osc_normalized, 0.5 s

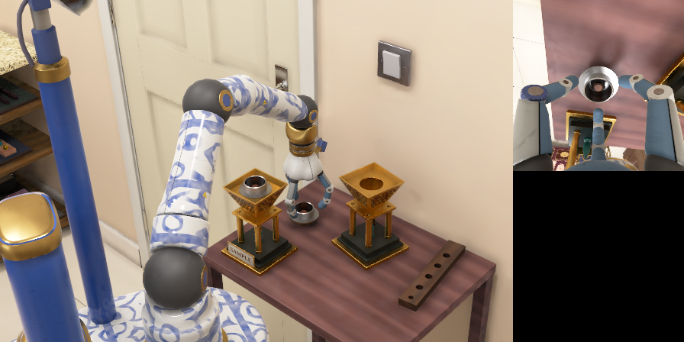R 473 369 51, 0 0 -100, 8 -100 0, 67, tips 0 -41 147, 36 21 147, -36 20 147. Camera -175 -1080 1171, 29 79 -54, 92 -38 -5

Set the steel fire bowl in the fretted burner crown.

[0.002, -0.003, -0.061, 0.000, 0.000, 0.000, 0.55, 0.000, 0.080, -0.011, -0.070, -0.041, -0.012, 0.069, -0.041, -0.011]
